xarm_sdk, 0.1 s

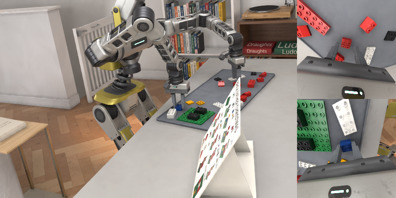R 313 -3 26, 0 0 -100, -96 -28 0, 31. L 433 364 53, 0 0 -100, -75 66 0, 46. Base. Camera 1234 -1235 717, -62 69 -38, 77 62 -13
right.set_servo_cartesian([312.5, -2.6, 25.6, -179.9, 0.1, -73.7])
right.set_gripper_position(238)
left.set_servo_cartesian([432.5, 363.8, 52.6, -179.8, 0.1, -131.4])
left.set_gripper_position(358)
base.move(0.0, 0.0, 0.0)

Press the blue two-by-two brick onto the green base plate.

right.set_servo_cartesian([312.4, -2.7, 25.6, -180.0, 0.1, -73.7])
right.set_gripper_position(0)
left.set_servo_cartesian([432.5, 363.9, 52.5, -179.8, 0.1, -131.4])
